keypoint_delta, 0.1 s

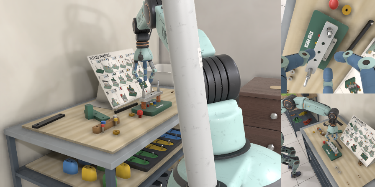R 11 274 1332, 3 100 -1, -79 3 61, 36, tips 0 -34 146, 19 10 146, -19 10 146. Base. Camera 441, -1 25 97, 100 3 0

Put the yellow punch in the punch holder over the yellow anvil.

R476481457491501503507499502t500511500i500500500m500500500 B500500500
